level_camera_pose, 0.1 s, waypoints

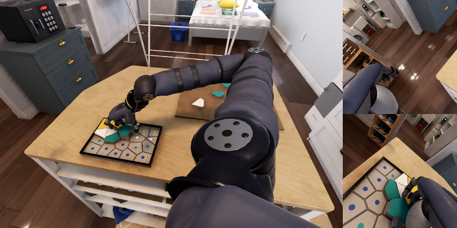R -175 462 381, 0 100 0, -99 1 16, 28, tips 17 18 107, 16 77 108, 6 45 63, -10 42 56, -22 42 51. L -486 263 196, -1 100 0, 88 0 -48, 96, tips 15 12 123, 21 -106 124, 4 -106 125, -13 -107 122, -28 -104 102. Base. Head -61 44. Camera 496, 0 70 72, 100 0 0
R456615345500600500401501516028t500500500i500500500m500500500r500500500l500500500 L378566299499600500588500452096t500500500i500500500m500500500r500500500l500500500 B500500500 E500500

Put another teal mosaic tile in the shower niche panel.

R456617345500600499401500515013t500508498i501491497l501500502
